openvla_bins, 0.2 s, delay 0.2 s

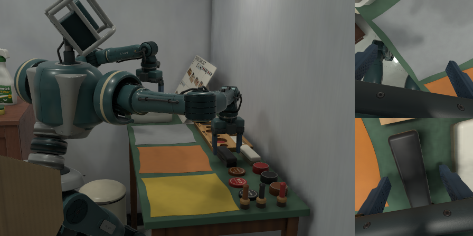R 178 118 1487, -1 96 29, 98 -6 21, 78. L -121 -87 1760, -1 96 29, 82 17 -54, 110. Base. Camera 584, 1 -96 -29

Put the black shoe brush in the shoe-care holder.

128 128 128 128 128 128 157 128 128 128 128 128 128 255 128 128 128
